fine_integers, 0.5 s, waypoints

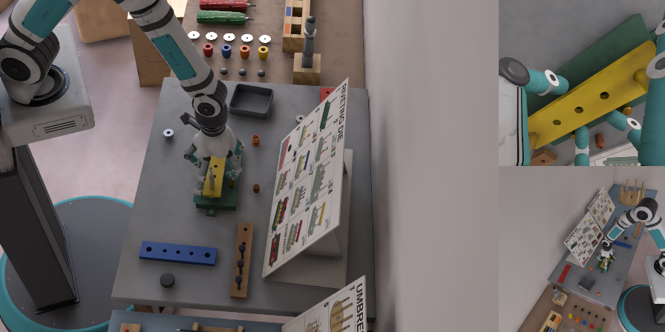R 432 -219 41, 2 -3 -100, 92 -40 3, 58, tips 0 -37 138, 111 -36 131, 22 30 139, -22 30 139, -112 -36 129. Base. Camera 191 -1216 1346, 19 59 -79, 95 -31 0
43152,-21901,4097,26009,17020,45,5820,0,-3662,13775,11063,-3590,13129,2209,3031,13875,-2171,3019,13865,-11201,-3638,12937,0,0,0

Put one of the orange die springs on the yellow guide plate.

43124,-21960,16449,26262,17189,-47,5803,0,-3701,13780,11363,-3690,12829,2227,2996,13905,-2192,2983,13896,-11240,-3661,12894,-6,3,0
